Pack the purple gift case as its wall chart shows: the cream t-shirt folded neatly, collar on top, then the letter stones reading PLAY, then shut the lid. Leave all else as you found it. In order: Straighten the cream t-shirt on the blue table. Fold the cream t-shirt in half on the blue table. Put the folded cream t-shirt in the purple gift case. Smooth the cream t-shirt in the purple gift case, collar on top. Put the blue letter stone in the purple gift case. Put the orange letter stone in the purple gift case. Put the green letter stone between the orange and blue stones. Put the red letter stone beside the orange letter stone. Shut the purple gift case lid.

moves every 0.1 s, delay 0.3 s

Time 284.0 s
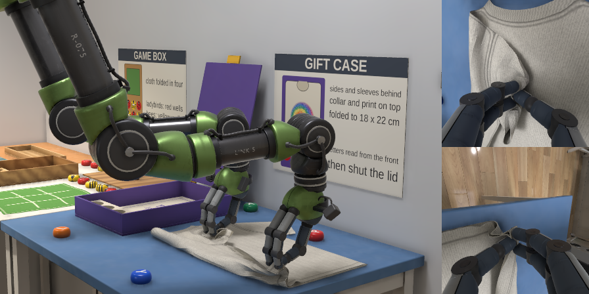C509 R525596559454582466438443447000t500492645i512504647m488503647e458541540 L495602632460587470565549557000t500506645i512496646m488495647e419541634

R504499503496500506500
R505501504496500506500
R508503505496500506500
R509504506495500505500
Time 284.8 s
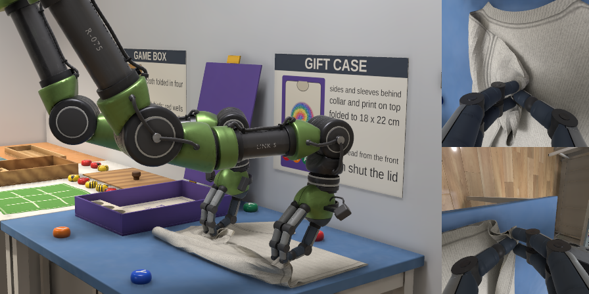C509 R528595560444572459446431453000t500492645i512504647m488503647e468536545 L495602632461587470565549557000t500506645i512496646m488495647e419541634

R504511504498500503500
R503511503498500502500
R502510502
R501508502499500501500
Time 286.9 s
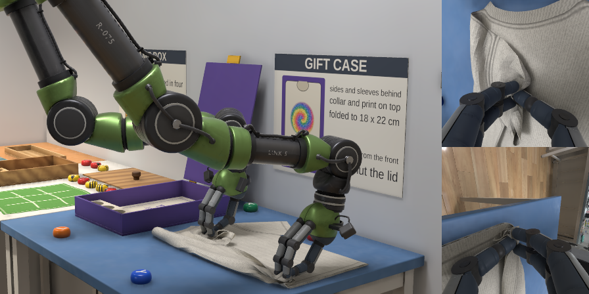C509 R529602562440567455450426456000t500492645i512504647m488503647e475531548 L494603631461587470565549557000t500506645i512496646m488495647e418542633

R499498500501500498500t500527484i500478488m500479488 L498498500t500474484m500522488
R499497500503500496500t500518489i500487492m500488492 L498498500501500498500t500483490i500511493m500513492
R499496500504500494500t500499498i500505498m500506498 L498497500502500497500t500503498i500493498m500495498
R498495499505500494500t500486501i500517500m500518500 L499497499503500497500t500517501i500485500m500482500
R498495499505500493500t500482502i500519501m500520501 L499496499503500497500t500520502i500482501m500480501
R498495499505500494500t500483502i500518501m500519501 L500496499503500497500t500519502i500482502m500482501
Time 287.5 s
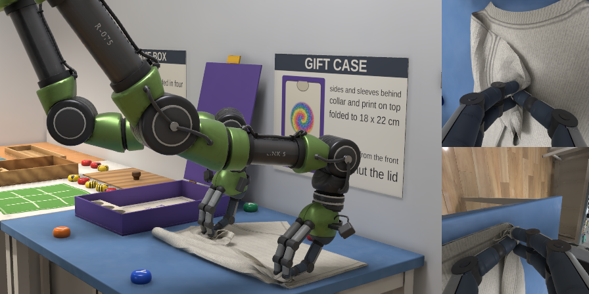C509 R529602561441568456449426455000t500492645i512504647m488503647e473532547 L494602631461587470565549557000t500506645i512496646m488495647e417542633

R499496500504500494500t500491500i500508500m500509500 L500497500502500496500t500508501i500490501m500492501
R499496500504500494500t500495500i500502500m500502500 L499497500502500496500t500502500i500496500m500498500
R499496500504500493500 L499497500502500496500t500499500
R498496500505500493500 L499497500503500497500
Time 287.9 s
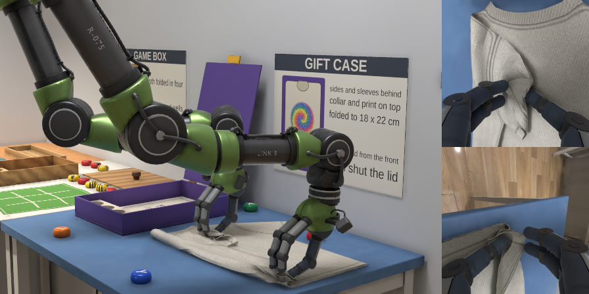C509 R529601561447575460444433451025t500479645i512521647m488521646e468536545 L494602631464589473567545559028t500523646i512480646m488478647e415542633

R498496499505500494500t500498501i500499500 L499497500503500497500
R498496499505500494500 L499497500503500497500
Rt500501500
R499498500
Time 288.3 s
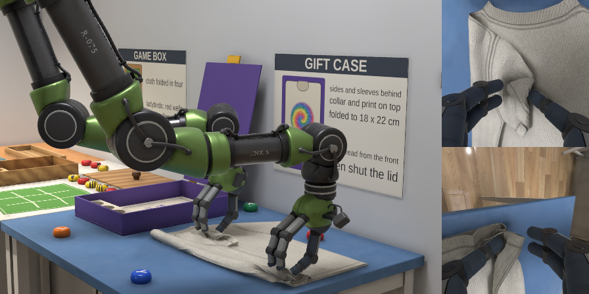C509 R529600562452580464439440448031t500475645i512524647m488523646e464538543 L494601631468591475569541560033t500526646i512476646m488475647e413543632

Rt500502500 L499499500
hold
hold
hold
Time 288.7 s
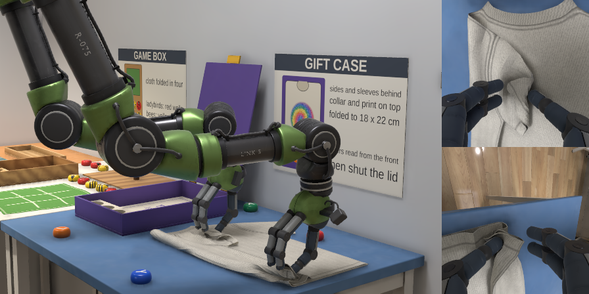C509 R529599561456584467436445446031t500475646i512523647m488523646e460540541 L494600631470593478570537561033t500525646i512476646m488475647e412544632

hold
R499499500501500498500t500503499i500499500m500499500 L499499500501500498500t500498500i500501500m500502500
R499499501503500496500t500510497i500493498m500493498 L499500500502500497500t500492498i500505499m500506499
R499500501505500493500t500503499i500498500m500499500 L498500500504499495500t500497499i500502499m500502499
R499501501507500491500t500509497i500492498m500493498 L497501500505499493500t500492497i500506498m500506498
R499501501509500488500t500498502i500500501m500500501 L496501500507499491500t500502501i500500501m500500501
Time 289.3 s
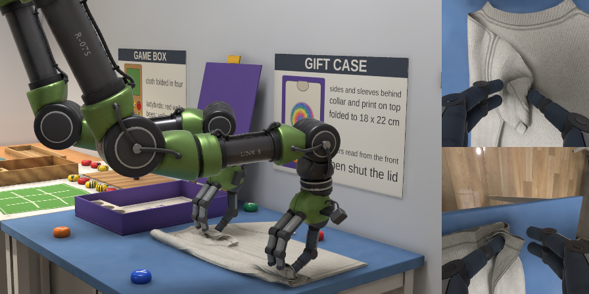C509 R529599561456584468436446446030t500476646i512523647m488523646e460540541 L494600631470593478570537561032t500525646i512476646m488476647e411544632

R500501502511500485500t500501500i500499500m500499500 L496501500508499489500i500499501m500499501
R501501502512500483500t500504499i500496499m500496499 L497501500509499487500
R502501503513500482500t500507498m500495499 L497501500510499487500
R504501504511500486500t500504499i500497499m500497499 L499501501508499489500
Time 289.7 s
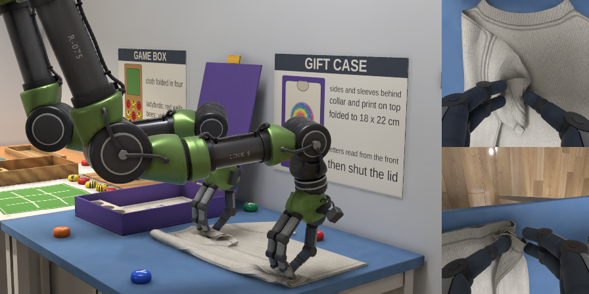C509 R529600562466591475431458441018t500483644i512518646m488518646e455542539 L493601632478596483572527564022t500520644i512480646m488480646e407545631

R506501506508500490500t500500501i500500501m500500501 L502501502506499493500
R509501508505500493500 L506501505503499496500
R512500509504500494500t500497501i500501501 L510501508502499498500
R514501511503500495500t500498501 L513501510501499498500
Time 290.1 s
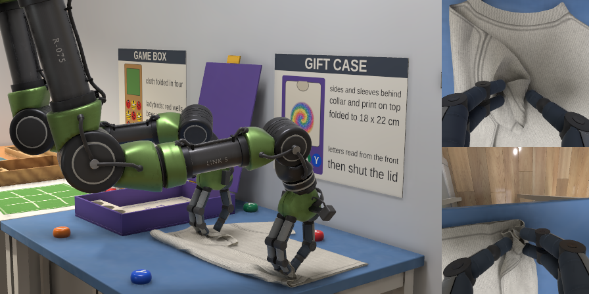C509 R531600563483598487425478437010t500487643i512514645m488515645e445545535 L493601632491599493574511567027t500522645i512479646m488479647e400546631

R515500512503500495500 L515501512501499498500
R515500512503500495500 L516500513501499498500
R515500512504500495500i500501500m500501500 L517500514502499498500
R516500513504500495500t500499500 L519499515502499498500
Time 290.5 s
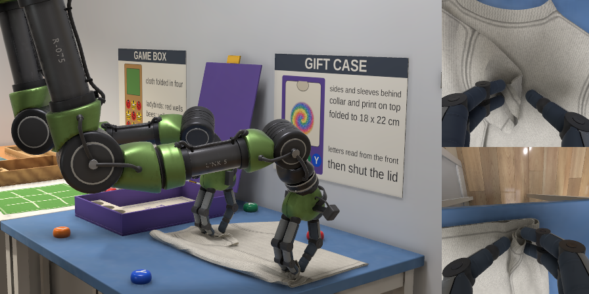C509 R535601567489599492424486436014t500485644i512515646m488516646e445545535 L497602634494600495573508568027t500522645i512479646m488479647e400546631

R517499513504500495500 L519500515502499498500
R517498513503500496500 L520499516501499498500
R517497513502500497500t500496501i500503501m500503501 L519498515501499498500
R516496513 L519494516501498499500
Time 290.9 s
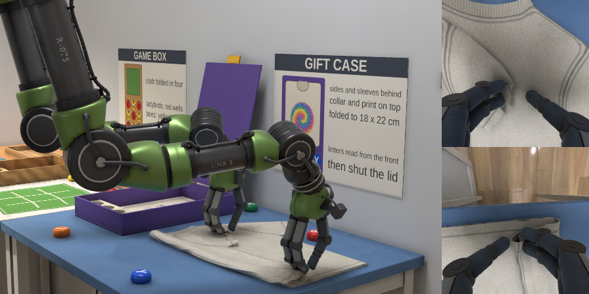C509 R540601571494600495423492436015t500484645i512516646m488517646e447545536 L502602639496600497573505569027t500522645i512479646m488479647e405545631

R517493514 L520491516
R517491514m500501500 L521488517500498500500
R518489514i500501500 L522486518
R518489514 L523486519500498500500
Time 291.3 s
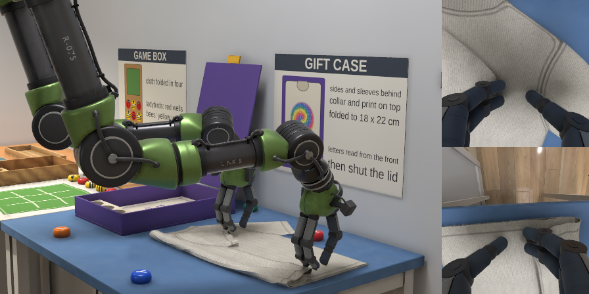C509 R546601575497600498423496436021t500481645i512518647m488519647e451543537 L509601644497600498572504570027t500522645i512479646m488479647e410544632

R518490514 L523487518
R517492514 L523491518
R517495514 L523494519500499499500
R517497514 L524496519500499499500
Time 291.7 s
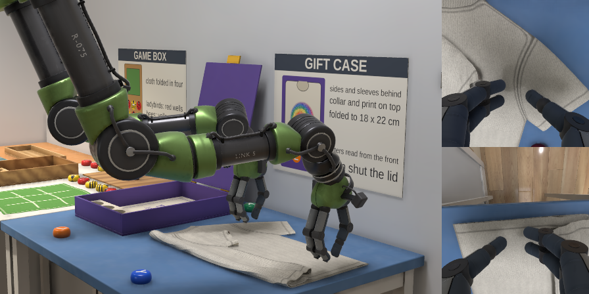C509 R552598579497600498423496436022t500480646i512519647m488519647e458541540 L516597650497600498570504571027t500522645i512479646m488479647e418541633

R518498514 L523498519
R517499513 L523499518500499500500
R516499512 L521500517
R513499510 L519500515501499500500
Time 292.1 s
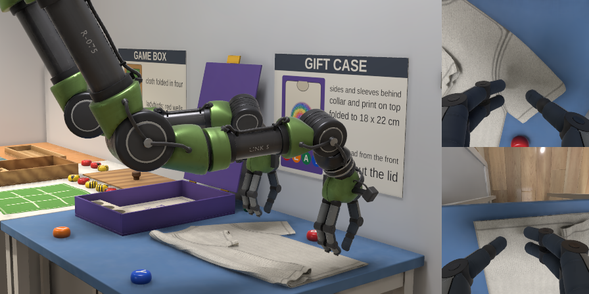C509 R557596583497600498423496436022t500480646i512519647m488519647e464538543 L523596655497600498570504572027t500522645i512479646m488479647e426538635

R511499509 L516500513
R508499507 L512500510
R506500505 L509500508500499499500
R503499503
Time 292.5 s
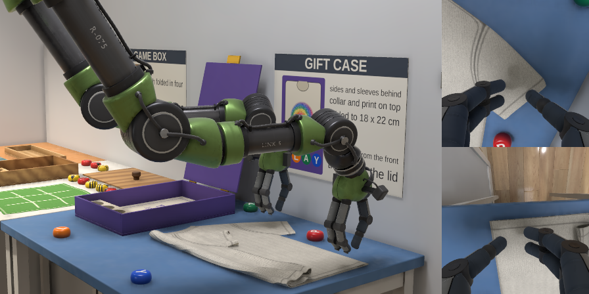C509 R563596588497600498423496436022t500480646i512519647m488519647e470535546 L531596661497600498569504572027t500522645i512479646m488479647e434533638

hold
hold
R499499500 L499499500
hold
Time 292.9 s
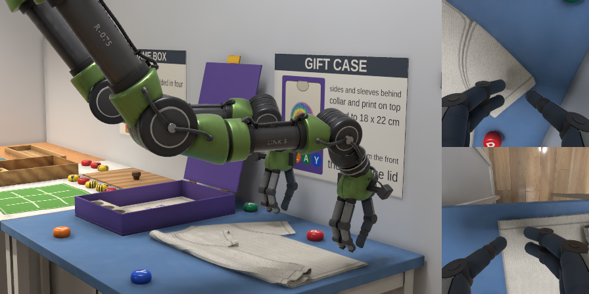C509 R565596589497600498423496436022t500480646i512519647m488519647e473533548 L534596663497600498568503573027t500522645i512479646m488479647e438531639

hold
R499501500 L499501500
R499503500 L499504500
R499507500 L499507500
R499510501 L500510500
R499512501 L500512501
R500513501500500500500 L500513501500500501500
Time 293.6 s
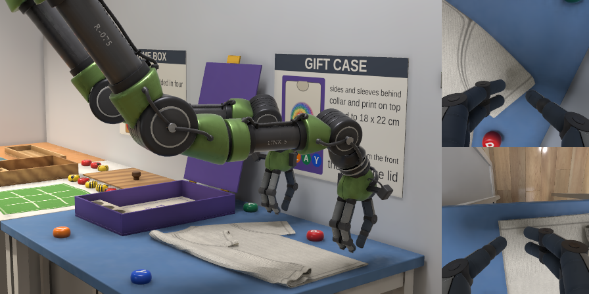C509 R566597589497600498423496436022t500480646i512519647m488519647e473532548 L535597663497600498568503573027t500522645i512479646m488479647e438530639

R499514501499500501500 L499514501
R500513501 L499513501
R499511500 L499511500
R499508500 L499508500
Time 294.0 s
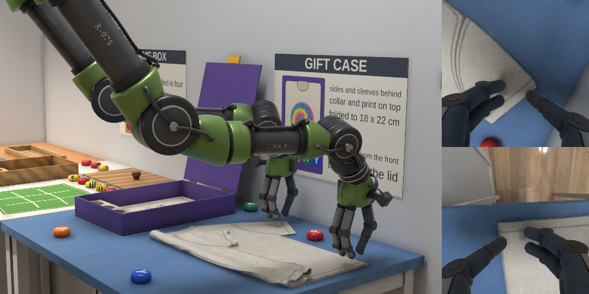C509 R566601590497600498423496436022t500480646i512519647m488519647e474532548 L535601664497600498568503573027t500522645i512479646m488479647e439530640

hold
Rt500499500
L499503500499500500500
Rt500498500
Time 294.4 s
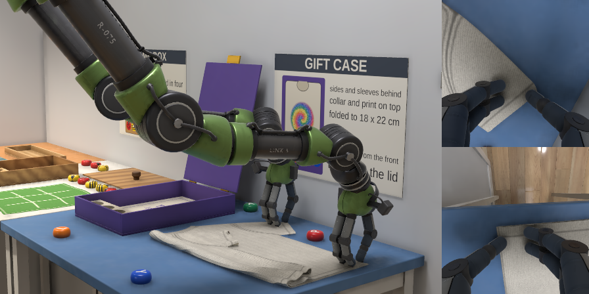C509 R566604590496600497423495436022t500480645i512519647m488519647e475531549 L535604664496600498568504573026t500522645i512479646m488479647e441528640

hold
Rt500498501 Lt500502501
R497502499t500503501i500495500m500495500 L497502498t500497501i500504500m500505500
R496502497 L496502497
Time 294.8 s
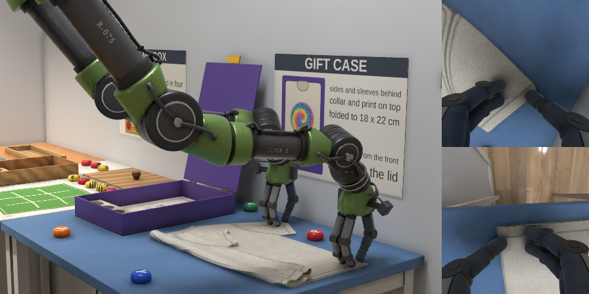C509 R566605590497600497423495436022t500481645i512519647m488519647e476530549 L535605664497600498568503573026t500521645i512479646m488478647e441528640

R494502496t500504500i500495500m500495500 L495502496t500496500i500504500m500505500
R492502494t500505500i500495500m500495500 L493503495t500495500i500504500m500505500
R492502494i500495500m500495500 L493503494i500504500m500505500
R492502494t500504500i500495500m500495500 L492502494t500496500i500504500m500505500
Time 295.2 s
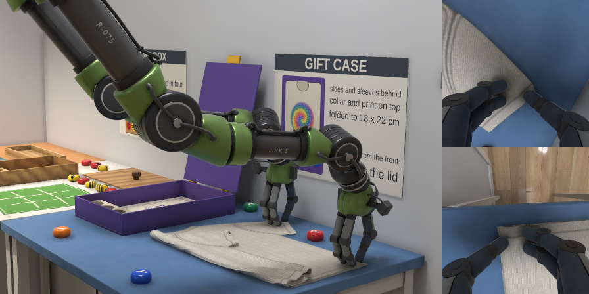C509 R566605590497600497423496436016t500483645i512516647m488516647e475531549 L535604664497600498568503573020t500519645i512481646m488482647e441528640

R493502495t500504500i500495500m500495500 L493502494t500496501i500504500m500505500
Rt500504500i500495500m500495500 L493502494i500504500m500505500
Ri500496500m500496500 L494502495t500497501i500504500m500505500
Rt500504500i500496500m500496500 Lt500496500i500504500m500505500
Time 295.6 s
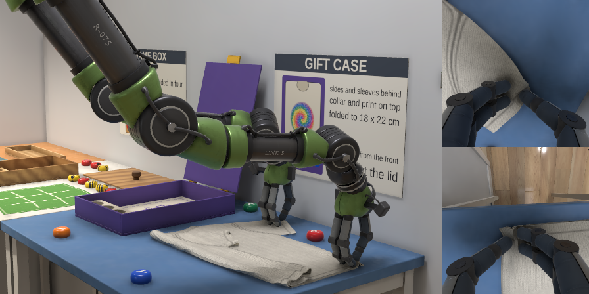C509 R564605588497600497423495436005t500488645i512510646m488510646e473532548 L534605662497600498568504573010t500514645i512486646m488487647e439530639

Rt500504500i500495500m500495500 Lt500495500i500504500m500505500
Rt500499500m500495500 Li500504500m500505500
Rt500499500i500494500m500494500 Lt500496500i500504500m500505500
Rt500507497i500495497m500494497 Lt500496500i500504500m500506499
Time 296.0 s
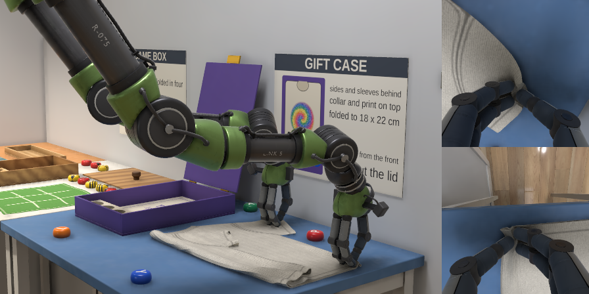C509 R563605588497600497423495436000t500490645i512506647m488507647e472533547 L532605661497600498568504573002t500510645i512490646m488492647e438531639

Rt500519491i500488493m500487493 Lt500497500i500505500m500505499
Rt500528484i500481488m500481488 Lt500500499i500505500m500503499
Rt500529483i500479488m500479488 Li500506500
Rm500480488 Lt500494497i500506497m500507497
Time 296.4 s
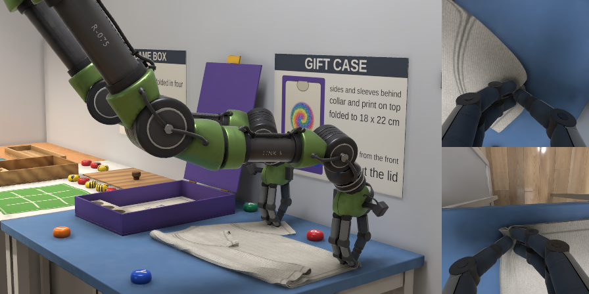C509 R563604588496600497423495436000t500489646i512504647m488503647e472533547 L532604661497600497568504573000t500506646i512493647m488495648e438531638

Lt500483492i500513493m500514493
Lt500473485i500519488m500521488
Lt500472482i500522487m500524486
Lt500474483m500520488
hold
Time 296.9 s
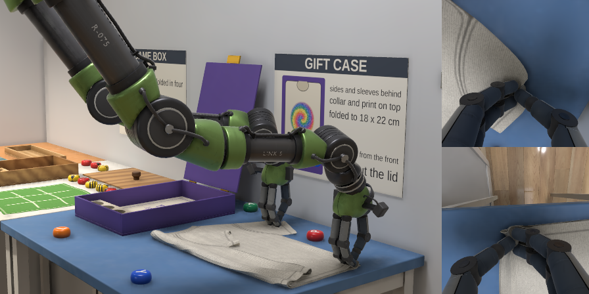C509 R563605588496600497423495436000t500491645i512504646m488503646e472533547 L532605661497600497568504573000t500507645i512495647m488496647e438531638

hold
R498501499501500500500 L497499499
R497500499501500499500 L496497498501501499500
R496499498502500498500 L494493496
R496497497502500497500 L493489495502501497500
R495495496503500496500 L491484494503500497500
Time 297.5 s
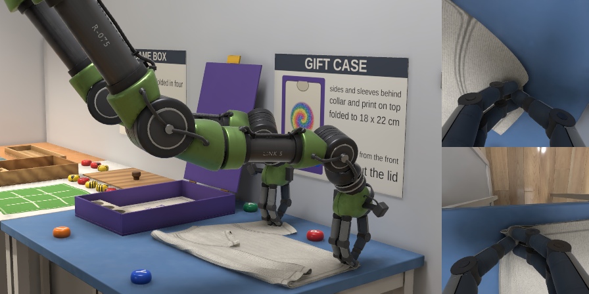C509 R563605588496600497423495436000t500491645i512504646m488503646e472533547 L532605661497600497568504573000t500503644i512495646m488501645e438531638

R495493496504500495500 L489482493503500496500
R495492496505500494500 L488480492503501496500
R494492496505500493500 L487480491503501495500t500476485
R494492496505500493500 L486480490504501495500
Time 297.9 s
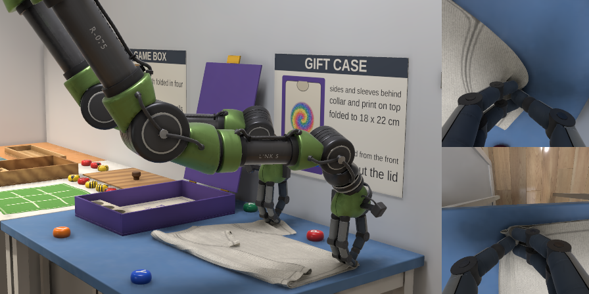C509 R562604587499600499423499436000t500492645i512504646m488502646e469535546 L530602660499600499569501573000t500503644i512495646m488501645e433534637

R494493495504500494500 L487482491504501495500
R495495497503500496500 L490487493
R497496498502500497500
hold
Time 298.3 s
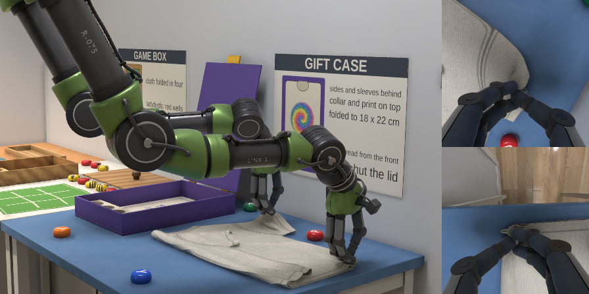C509 R561602586506600504423507436000t500492645i512504646m488502646e463539543 L527596657504600503569495572000t500503644i512495646m488501645e426538635

L499499500
hold
hold
R499499500
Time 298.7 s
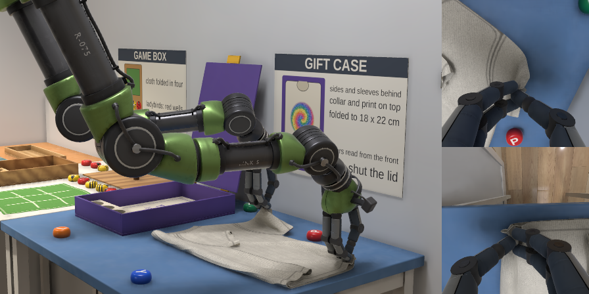C509 R560601585510599507424512436000t500492645i512504646m488502646e460540541 L525593655507600505570491571000t500503644i512495646m488501645e422540634

L498498499
R498497499501500498500 L495494497501500498500
R496495497503500496500 L490489494503501496500
R494493496504500494500 L487485491504501495500
R493492495505500493500 L484483489505501495500
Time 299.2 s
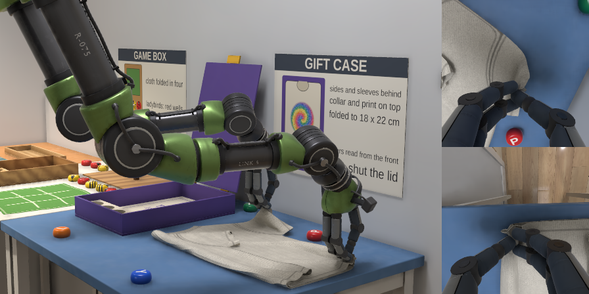C509 R560601585510599507424512436000t500492645i512504646m488502646e460540541 L525593655507600505570491571000t500503644i512495646m488501645e422540634

R493491495505500493500 L484482488505501495500
R493492495505500494500 L484483488505501494500
R494492495505500494500 L485484489504501494500
R494493496505500493500 L485485489504502494500
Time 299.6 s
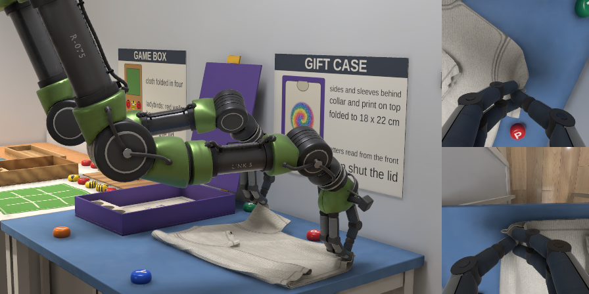C509 R559599584515598511425519437000t500492645i512504646m488502646e456542539 L522589653511599509570486570000t500503644i512495646m488501645e417542633

R493493496505500493500 L484487489504502495500
R493494496505500493500 L483488488505502495500
R493495495505500493500 L483490488505501494500
R494496495505500493500 L483492488505501494500
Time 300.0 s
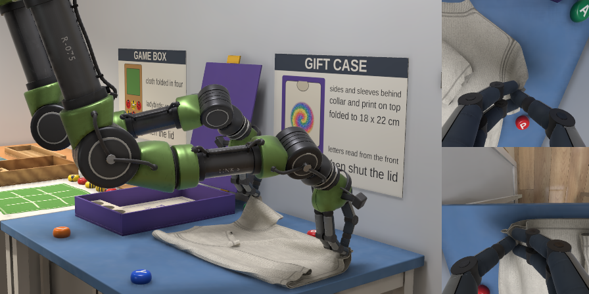C509 R558597583522596516426527438000t500492645i512504646m488502646e450544537 L517584650518597514569478568000t500503643i512495646m488501645e409544631

R494498495505500493500 L484495488504501494500
R494499496505500493500 L484498488504502495500
R493500496505500493500 L483502487505502495500
R493500496505500493500 L482504487505502495500
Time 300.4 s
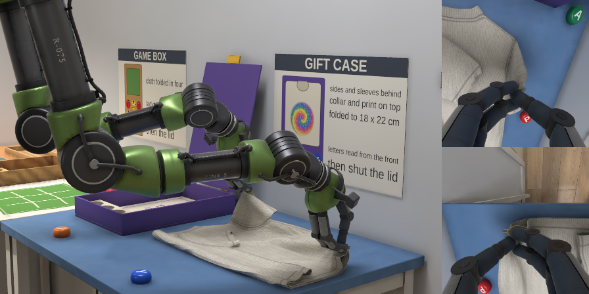C509 R556595582529593522429536440000t500492645i512504646m488502646e444545534 L512580646524595518569470566000t500502643i512495646m488501645e401546630

R493501496505500493500 L481507486505502495500
R493501496505500493500 L481509487505502495500
R493502496505500493500 L481511487505502494500
R494502495505500493500 L481513487505502494500
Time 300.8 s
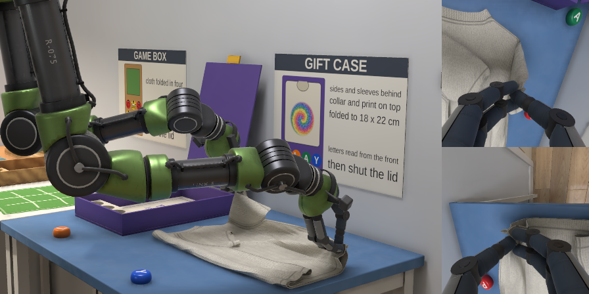C509 R554595581536589527432545442000t500492645i512504646m488502646e439546533 L508580642530593523568463563000t500502643i512495646m488501645e394547630

R494502496505500493500 L481515487505502495500
R494503496505500494500 L483515487505503495500
R495503497505500494500 L484515487505503495500
R495503497505500494500 L484515488505502495500
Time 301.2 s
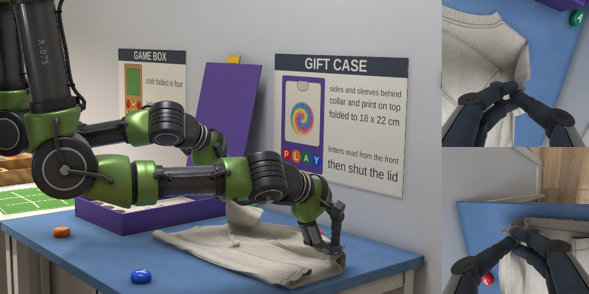C509 R553595579543585531436553445000t500492645i512504646m488502646e434547531 L502584638536589527567455559000t500502643i512495646m488501645e386547631

R495504497505500494500 L485515489505502495500
R496504497504500494500 L486515490505501495500
R497505498504500494500 L487515491505501495500
R497506498504500495500 L488515491504501496500
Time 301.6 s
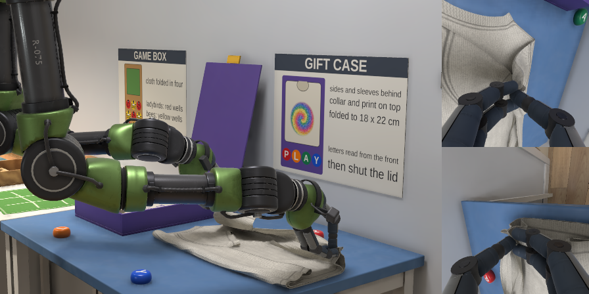C509 R552596578547581536439559447000t500492645i512504646m488503646e431547530 L497588634541586530566449555000t500502643i512495646m488501645e380547633

R497508498504500495500 L488516491504502496500
R497508498504500495500 L489515492504502496500
R497508498503501496500 L491514493503501496500
R498506498502501496500 L492512495503501497500
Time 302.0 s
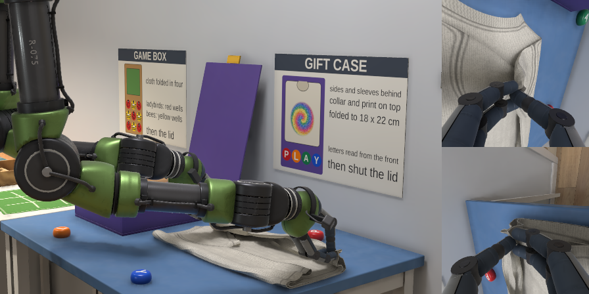C509 R551598578553575540443566451000t500492645i512504646m488503646e429547530 L493593631546581535564442551000t500502643i512495646m488501645e377547635

R498504499502500497500 L494510496
R499503499 L495508497502500498500
L497505498501500499500
R499501500
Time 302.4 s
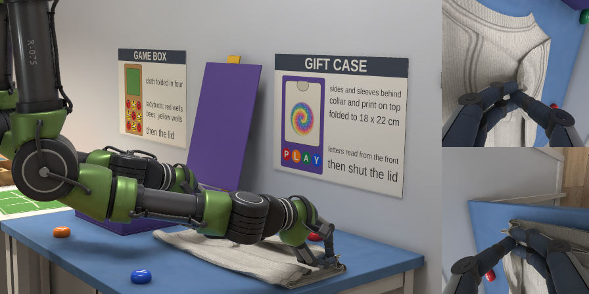C509 R550600577556571542446570453000t500492645i512504646m488503646e428547529 L490597629550578537562438548000t500502643i512495646m488501645e375547636

hold
hold
hold
hold
